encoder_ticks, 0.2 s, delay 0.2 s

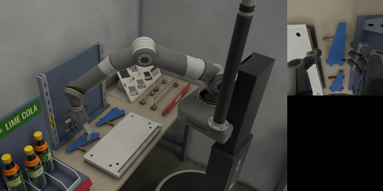R joints -53 59 -15 74 1 56 16, 544 462 96, 2 -1 -100, 100 8 2, 79, tips 0 -52 176, 30 50 178, 0 50 178, -30 50 178. Torso joints 832. Base. Camera -408 1100 1159, 51 -62 -59, -76 -65 3
1445,2720,1882,2894,2055,2685,2226,79,0,-52,176,30,50,178,0,50,178,-30,50,178,832,0,0,2048

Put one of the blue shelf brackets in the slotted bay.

1453,2761,1877,2861,2081,2669,2272,80,0,-52,176,30,51,178,0,50,178,-30,50,178,832,0,0,2048
